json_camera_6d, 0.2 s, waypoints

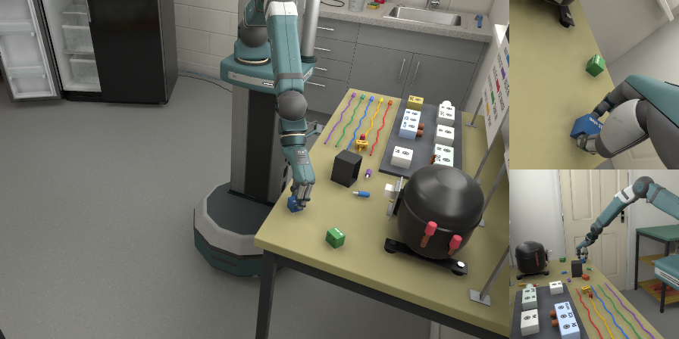R 109 77 988, -12 83 55, 26 56 -79, 11, tips 14 29 125, 15 67 125, 6 44 69. Base. Camera 643, 5 -82 -57
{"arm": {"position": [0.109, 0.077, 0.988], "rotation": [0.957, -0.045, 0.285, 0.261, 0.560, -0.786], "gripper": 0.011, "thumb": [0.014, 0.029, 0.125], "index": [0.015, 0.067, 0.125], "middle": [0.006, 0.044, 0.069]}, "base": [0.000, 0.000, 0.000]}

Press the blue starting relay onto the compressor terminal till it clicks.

{"arm": {"position": [0.108, 0.078, 0.988], "rotation": [0.996, -0.047, 0.075, 0.089, 0.566, -0.820], "gripper": 0.000, "thumb": [0.015, 0.034, 0.124], "index": [0.015, 0.062, 0.125], "middle": [0.006, 0.044, 0.069]}, "base": [0.000, 0.000, 0.000]}
